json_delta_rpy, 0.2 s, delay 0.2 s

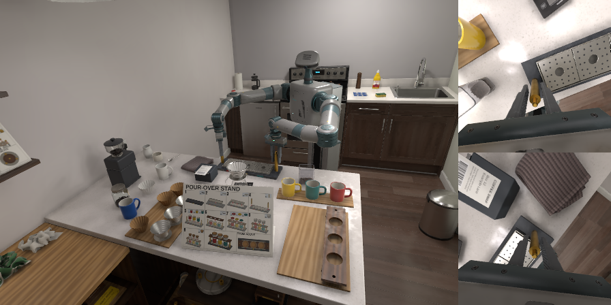R 728 -63 102, 0 0 -100, -35 -94 0, 33. L 466 234 100, 0 0 -100, 48 -88 0, 33. Base. Camera 1239 1510 923, -30 -84 -45, -92 38 -10

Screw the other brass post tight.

{"right": {"position": {"x": -0.3, "y": -0.8, "z": -0.1}, "rotation": {"roll": -0.1, "pitch": 0.1, "yaw": 23.7}}, "left": {"position": {"x": 0.7, "y": -0.5, "z": -0.1}, "rotation": {"roll": -0.1, "pitch": 0.0, "yaw": 23.7}}}
